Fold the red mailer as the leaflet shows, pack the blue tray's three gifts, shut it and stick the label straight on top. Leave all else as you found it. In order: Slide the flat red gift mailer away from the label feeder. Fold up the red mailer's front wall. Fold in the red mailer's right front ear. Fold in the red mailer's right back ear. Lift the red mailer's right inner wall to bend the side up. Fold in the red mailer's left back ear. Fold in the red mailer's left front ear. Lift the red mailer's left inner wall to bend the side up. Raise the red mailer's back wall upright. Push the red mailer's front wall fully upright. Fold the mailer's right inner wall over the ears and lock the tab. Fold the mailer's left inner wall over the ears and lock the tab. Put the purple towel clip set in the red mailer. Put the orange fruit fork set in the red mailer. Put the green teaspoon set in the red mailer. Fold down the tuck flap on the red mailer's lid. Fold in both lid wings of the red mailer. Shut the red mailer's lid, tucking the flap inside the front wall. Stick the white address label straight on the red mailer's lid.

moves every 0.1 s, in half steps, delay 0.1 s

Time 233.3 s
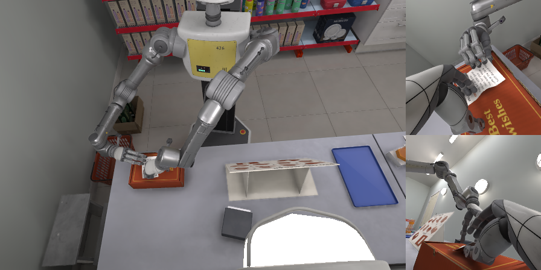C558 R409743370590540483528417452023t515529634i525568635m507569635r489569631e375730470 L431747354511599513599488508057t513485634i525413635m507410635r489408632e510638378

Rt500503500 Lr500504500
Lm497495504r500504500
R503500496
Lm497495504
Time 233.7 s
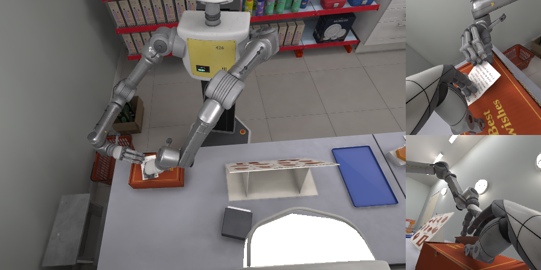C558 R408743371590540483528417452021t516532634i525568635m507569635r489569631e374730471 L431747354511599512599488508056t513485634i525414635m506411635r489412632e510638378

Lm497496504
hold
hold
Lm498497503
